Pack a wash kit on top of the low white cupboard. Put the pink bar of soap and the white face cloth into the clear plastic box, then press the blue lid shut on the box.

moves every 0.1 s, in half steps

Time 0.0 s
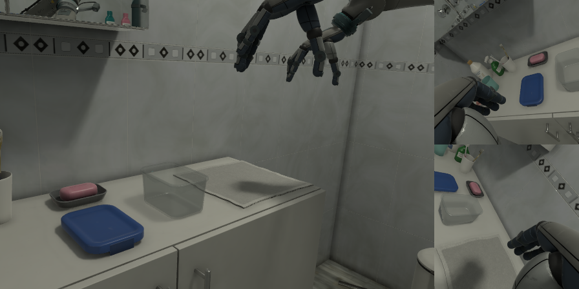C513 R562505474501600500403501524093t515490622i521603619m504605623r487605619l472601598e670446493 L525497385501600500597499477093t515510622i521397619m504395623r487394619l472398598e570495308

hold
R500504500 L500504500
R500516500e500516500 L500516500e500516500
R500530500e500532500 L500530500e498534501
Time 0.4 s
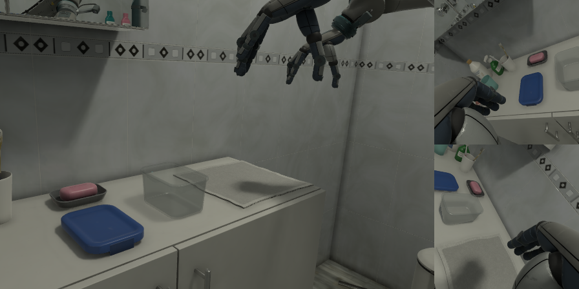C513 R563508474501600500403501524093t515490622i521603619m504605623r487605619l472601598e670447493 L525500385501600500597499477093t515510622i521397619m504395623r487394619l472398598e570496308

R500544500e500542500 L500544500e502542499
R498552501e498544501 L498554501e509542495
R500552500e498544501 L500552500e507542496
R500542500e500542500 L500542500e500542500
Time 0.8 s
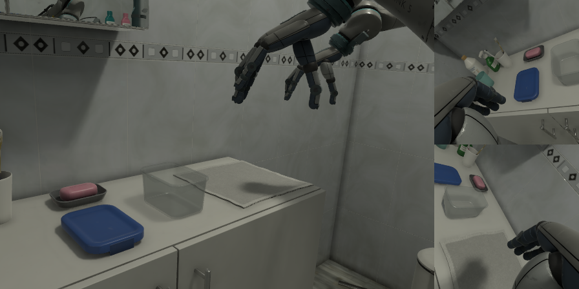C513 R562518474501600500403501524093t515490622i521603619m504605623r487605619l472601598e670457493 L525511385501600500597499477093t515510622i521397619m504395623r487394619l472398598e571506307

R500540500e500542500 L500540500e498542501
R500542500e500542500 L500540500e500542500
R500542500e500542500 L500540500e500542500
R500540500e500542500 L500540500e500542500
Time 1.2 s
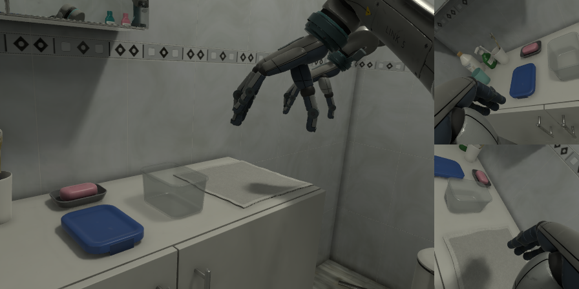C513 R562527474501600500403501524093t515490622i521603619m504605623r487605619l472601598e670466493 L525519386501600500597499477093t515510622i521397619m504395623r487394619l472398598e571515307

R500538500e500542500 L500538500e498542501
R500530500e502540499 L499530498e491542505
R500516500e502526499 L500516500e491528505
hold
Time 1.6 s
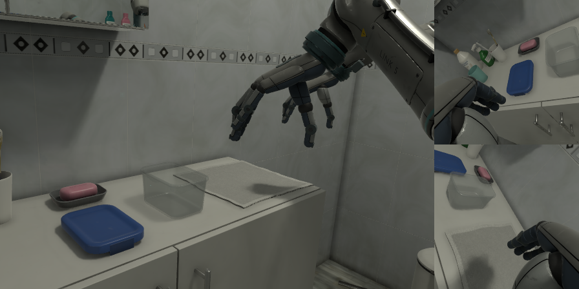C513 R562533474501600500403501524093t515490622i521603619m504605623r487605619l472601598e670474493 L525525385501600500597499477093t515510622i521397619m504395623r487394619l472398598e570523308

hold
hold
hold
hold
R500500500 L497500499
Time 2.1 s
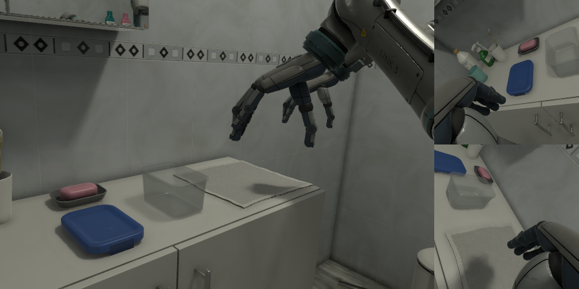C513 R562533474501600500403501524093t515490622i521603619m504605623r487605619l472601598e670474493 L525525386501600500597499477093t515510622i521397619m504395623r487394619l472398598e570523308

L491500500501498502500
L480498505505496504500
L465496508508496507500
L451494511510494510500
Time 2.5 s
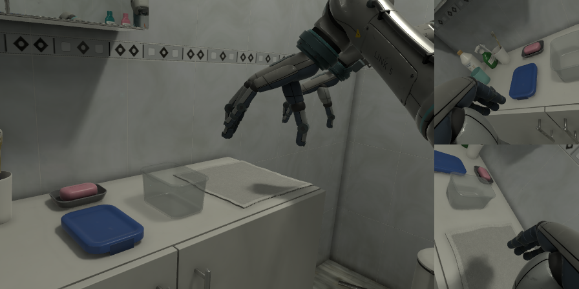C513 R562532474501600500403501524093t515490622i521603619m504605623r487605619l472601598e670474493 L520524386498600504598503479093t515510622i521397619m504395623r487394619l472398598e569523309

L441492513513490511500
L431490516515488514500
L419490519517488518500
L409490522520488519500
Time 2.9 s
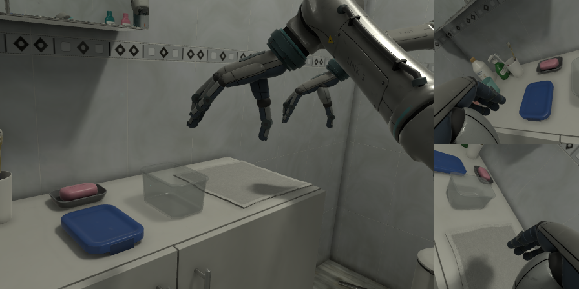C513 R562532474501600500403501524093t515490622i521603619m504605623r487605619l472601598e670474493 L505522390487598514598515488093t515510622i521397619m504395623r487394619l472398598e565524311

L401492524522486522500
L395492525521486525500
L389492528522488527500
L389494531523490528500
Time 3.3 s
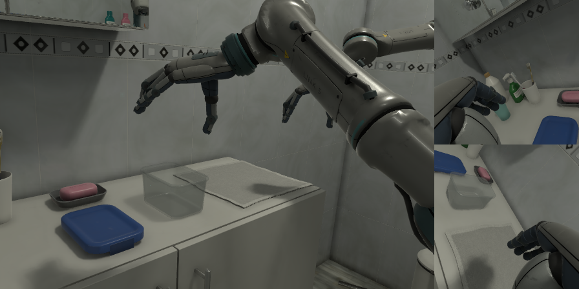C513 R562532474501600500403501524093t515490622i521603619m504605623r487605619l472601598e670474493 L482520396469591526595532501093t515510622i521397619m504395623r487394619l472398598e559526317

Re500500500 L389496535522492531500e475504528
L393498538521494534500e477500532
L400498543520500535500e475500533
L410506548519506533500e473502538
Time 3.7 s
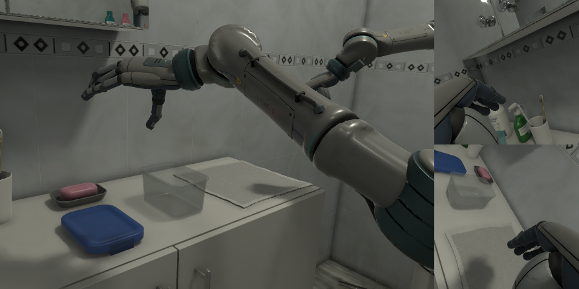C513 R562532474501600500403501524093t515490622i521603619m504605623r487605619l472601598e670473493 L458518405449577538585551510093t515510622i521397619m504395623r487394619l472398598e553526324

L420508554516510532500e474500540
L431512560511516531500e475498542
L445518566507524528500e479496540
L460526567503530526500e480496539
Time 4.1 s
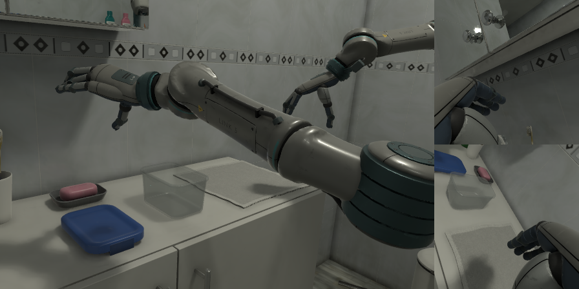C513 R562532474501600500403501524093t515490622i521603619m504605623r487605619l472601598e670474493 L442521418439561551573568505093t515510622i521397619m504395623r487394619l472398598e548526333

L474534568496534521500e481494540
L485544566491538517500e482492542
L494552563487540510500e485490543
L504562553480540502500e484490541
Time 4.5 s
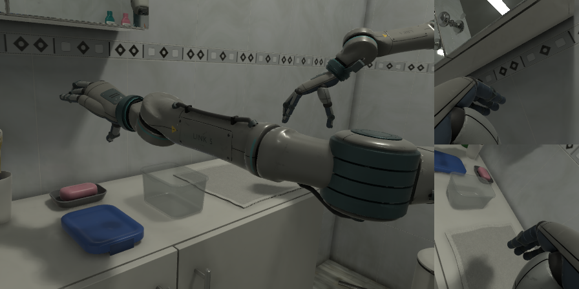C513 R562533474501600500403501524093t515490622i521603619m504605623r487605619l472601598e670473493 L438530433448558563563576482093t515510622i521397619m504395623r487394619l472398598e544524342

L511566540474538499500e489484541
L517572525470536492500e489486538
L517568509468532488500e492488534
L515570494462528485500
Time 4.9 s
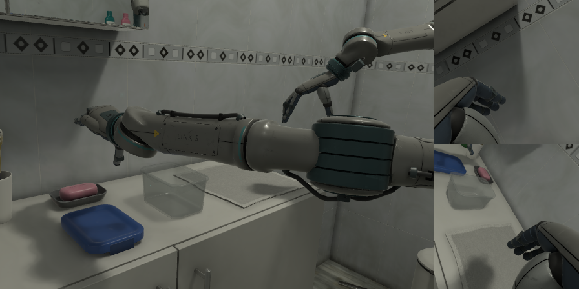C513 R562532474501600500403501524093t515490622i521603619m504605623r487605619l472601598e670474493 L442545439468573560557566451093t515510622i521397619m504395623r487394619l472398598e541521350

L514564480461522483500
L515556469460516481500
L510548457458512482500
L506536450461508483500
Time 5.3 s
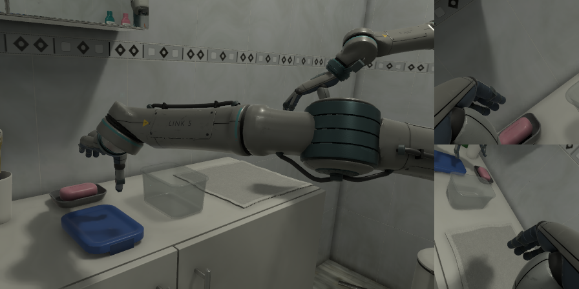C513 R562532474501600500403501524093t515490622i521603619m504605623r487605619l472601598e670474493 L445558431486591538555539427093t515510622i521397619m504395623r487394619l472398598e541517357

L505528449463502484500
L505520449464500486500
L505512451468498488500
L502506455473496492500
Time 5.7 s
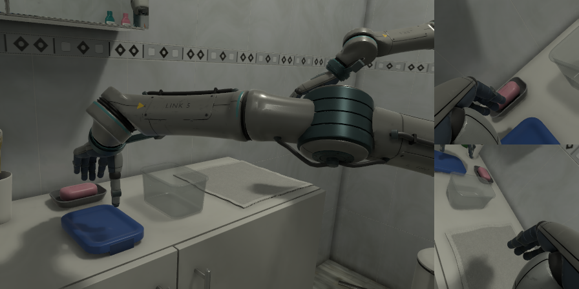C513 R562532474501600500403501524093t515490622i521603619m504605623r487605619l472601598e670474493 L447563419496599513558513420093t515510622i521397619m504395623r487394619l472398598e541515362

L501502465478496494500
L499500470483496494500
L501498481491498496500
L501500490495498498500
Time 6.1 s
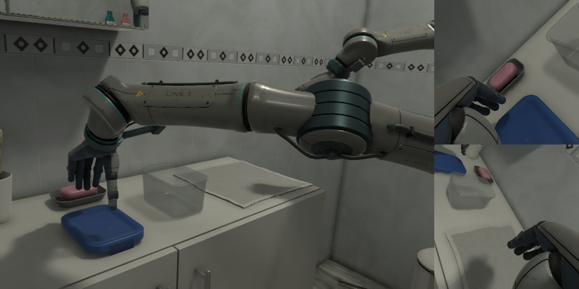C513 R562533474501600500403501524093t515490622i521603619m504605623r487605619l472601598e670474493 L447563412500600501560501420093t515510622i521397619m504395623r487394619l472398598e541513364

hold
hold
hold
L502522503
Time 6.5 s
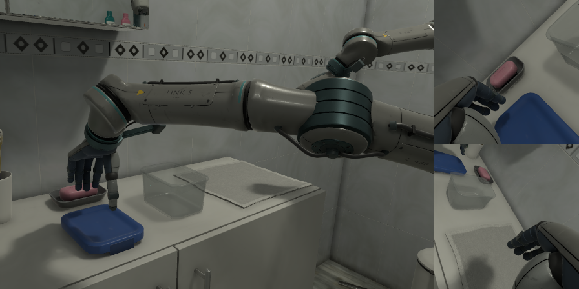C513 R562532474501600500403501524093t515490622i521603619m504605623r487605619l472601598e670474493 L447563412500600500561500421093t515510622i521397619m504395623r487394619l472398598e541513364

L503546505
L503558505
L502554508e498524492
L503542505501500502500e497518490
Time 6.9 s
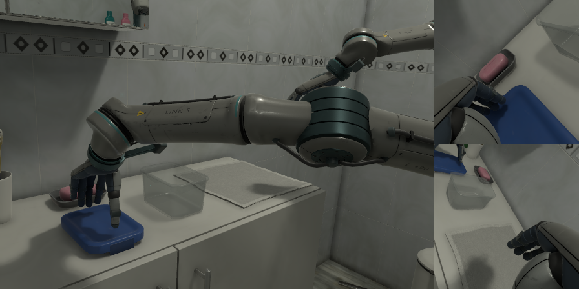C513 R562533474501600500403501524093t515490622i521603619m504605623r487605619l472601598e670474493 L448574413500600500561500421093t515510622i521397619m504395623r487394619l472398598e540517363

L501528502
L500512500500494500500
L502506499500486500500
L502506496500478500500
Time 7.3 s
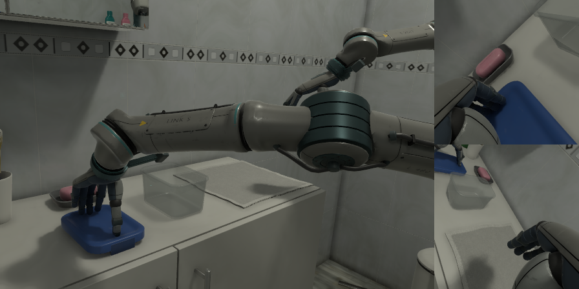C513 R563532474501600500403501524093t515490622i521603619m504605623r487605619l472601598e670474493 L448577413500600500565500424093t514510622i521397619m504395623r487394619l472398598e540516362

L504506495500470500500
L504506495500464500500t502500500
L506506494502464499500t503500500
L506506494500464500500
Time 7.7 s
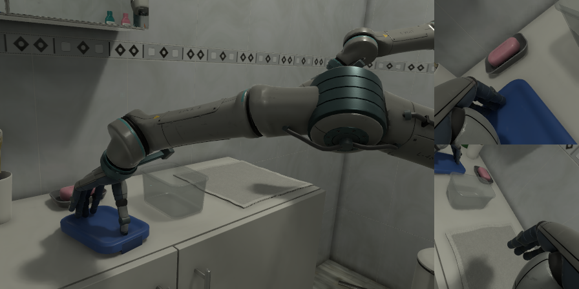C513 R563532474501600500403501524093t515490622i521603619m504605623r487605619l472601598e670474493 L449578412500600500581500441093t513510622i521397619m504395623r487394619l472398598e542509360

L503506494500462500500
L505506493500464500500t503499500
L507506492500464500500t503499501m499501500
L507506492500462500500t504499501
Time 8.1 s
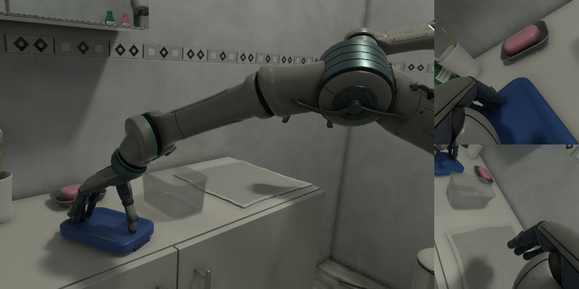C513 R563532474501600500403501524093t515490622i521603619m504605623r487605619l472601598e670474493 L450578411500600501594500465093t514510622i521397619m504394623r487394619l472398598e545500365

L507506489500462500500
L509506488500462500500e516472544
L509508488498462501500
L509508488498462501500
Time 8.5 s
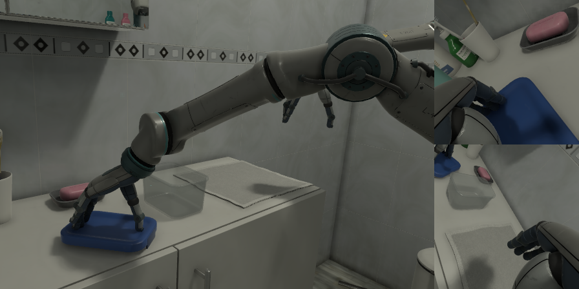C513 R563532474501600500403501524093t515490622i521603619m504605623r487605619l472601598e670474493 L452577408500600501600500492093t515511622i521397619m504395623r487394619l472398598e549494375

L507508489500464500500t502498500
L507508489500464500500
L510508485497462499500
L512508484497462499500t501498501m499501501
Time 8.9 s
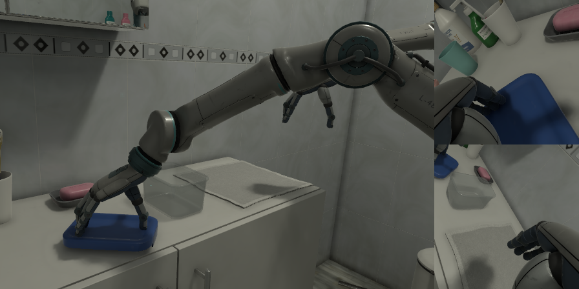C513 R563532474501600500403501524093t515490622i521603619m504605623r487605619l472601598e670474493 L454577406500600501598500519093t516510622i521397619m504394622r488394619l472398598e552492385

L511508487500464500500
L511508487500462500500
L512508484497462499500
L512508484497462499500
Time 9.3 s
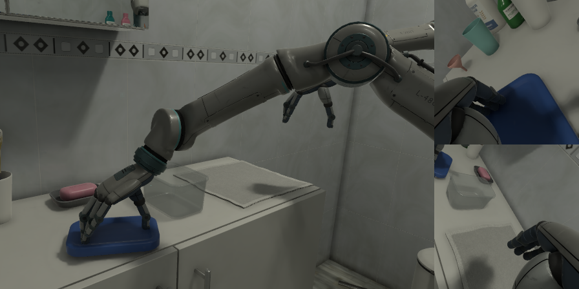C513 R563532474501600500403501524093t515490622i521603619m504605623r487605619l472601598e670474493 L456577403499600501590500544093t515510622i521397619m504394623r488394619l472398598e555492392

L512508484500462500500m500502501
L512508484500462500500t501498500
L512508484499462498500
L512510484499464498500m499502500
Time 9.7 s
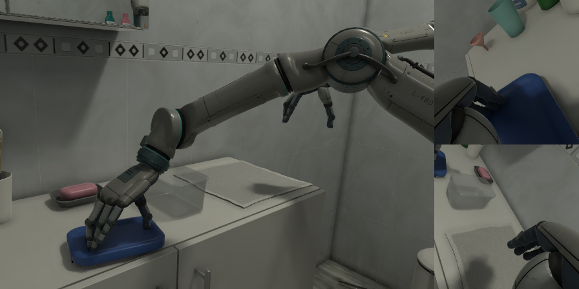C513 R563532474501600500403501524093t515490622i521603619m504605623r487605619l472601598e670474493 L459577399499600501574500567093t515510622i521397619m505394623r488394619l472398598e556494397

L512506484499468498500m499503500
L508488491499482498500e501496497
L502468499500498500500m499503500
L495462512500516500500t500501500m500501500
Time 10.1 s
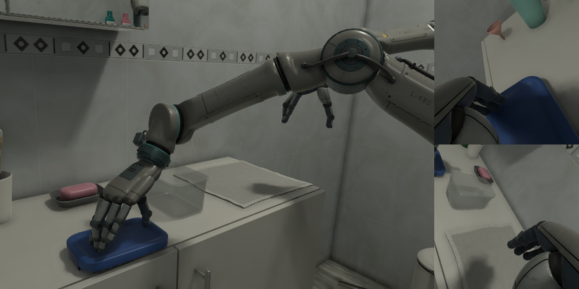C513 R562533474501600500403501524093t515490622i521603619m504605623r487605619l472601598e670474493 L460574397499600501565500576093t516509622i521397619m504396623r488394619l472398598e556493397

L490472526500528500500t499501500m500499500
L483484535499534503500
L479492537499536503500
L481496536499536503500
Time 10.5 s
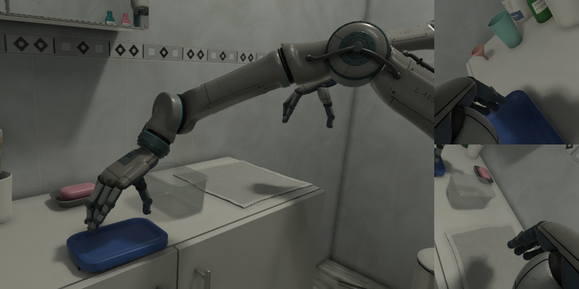C513 R562533474501600500403501524093t515490622i521603619m504605623r487605619l472601598e670474493 L457570404499600500581501559093t515510622i521397619m504396623r488394619l472398598e557491396

L481494536501536502500
L482494538501536502500
L481496536499534503500
L481498536499534503500
